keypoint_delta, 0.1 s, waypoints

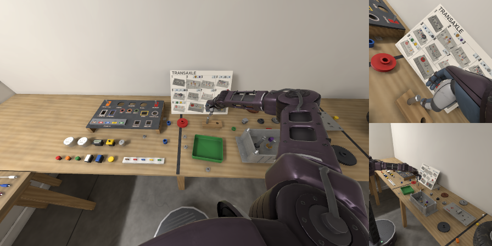R 151 540 538, 0 100 0, -23 0 97, 28, tips 13 19 105, 20 60 105, 5 59 106, -8 34 56, -18 33 50. Base. Head -20 50. Camera 671, 0 77 64, 100 0 0

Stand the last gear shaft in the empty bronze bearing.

R500504500500500496499500505t500500500i500500500m500500500l500500500 B500500500 E504501
